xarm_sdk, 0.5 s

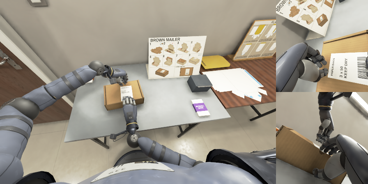R 450 33 55, 81 8 -59, 59 3 81, 54, tips 15 13 124, 21 82 125, 4 82 126, -13 82 122, -28 83 109. L 582 43 106, 4 -6 -100, -57 82 -7, 8, tips 15 -35 124, 21 -58 125, 4 -59 125, -12 -59 122, -28 -61 109. Base. Head -6 54. Camera 123 -8 628, 59 -6 -81, -11 -99 0
right.set_servo_cartesian([450.0, 33.4, 54.6, 125.9, -1.4, 94.9])
right.set_gripper_position(477)
right.move_thumb(14.9, 13.0, 124.4)
right.move_index(21.1, 81.6, 125.4)
right.move_middle(4.4, 82.1, 125.6)
right.move_ring(-12.8, 81.6, 121.9)
right.move_little(-27.5, 83.4, 109.0)
left.set_servo_cartesian([581.9, 42.6, 106.1, -176.1, -0.2, -145.2])
left.set_gripper_position(72)
left.move_thumb(15.0, -35.2, 124.5)
left.move_index(20.9, -58.0, 125.4)
left.move_middle(3.8, -58.6, 125.5)
left.move_ring(-12.3, -59.3, 121.6)
left.move_little(-28.0, -61.1, 109.4)
base.move(0.0, 0.0, 0.0)
head.move(-6.1, 53.9)

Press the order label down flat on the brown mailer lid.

right.set_servo_cartesian([457.2, 32.3, 54.5, 126.3, -1.5, 97.0])
right.set_gripper_position(468)
right.move_thumb(15.5, 12.8, 124.4)
right.move_index(21.1, 80.6, 125.4)
right.move_middle(3.7, 80.3, 124.5)
right.move_ring(-12.8, 81.1, 121.9)
right.move_little(-27.9, 83.5, 109.0)
left.set_servo_cartesian([582.0, 42.2, 105.9, -176.1, -0.2, -145.2])
left.move_thumb(14.7, -34.9, 124.5)
left.move_index(20.8, -57.3, 124.7)
left.move_middle(3.8, -58.1, 124.8)
left.move_little(-27.8, -61.9, 109.4)
head.move(-5.9, 53.9)
